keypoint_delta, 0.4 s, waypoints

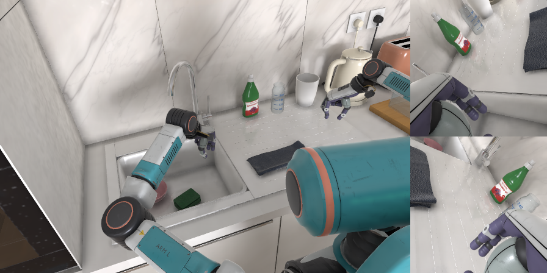R 443 653 946, -1 100 0, -89 -1 45, 29, tips 15 25 122, 24 70 123, 6 70 123, -9 31 78, -18 32 70. L -47 655 785, 1 100 0, -44 0 -90, 29, tips 14 -26 122, 24 -69 123, 6 -69 123, -8 -31 78, -18 -32 70. Camera 1653, -5 60 80, 100 9 0

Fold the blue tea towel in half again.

R498501502497499502505499498t499501500i500498500m500498500r500500499l500500501 L496503501502500505498499497t500500500i500500500m500500500r500500499l500500500
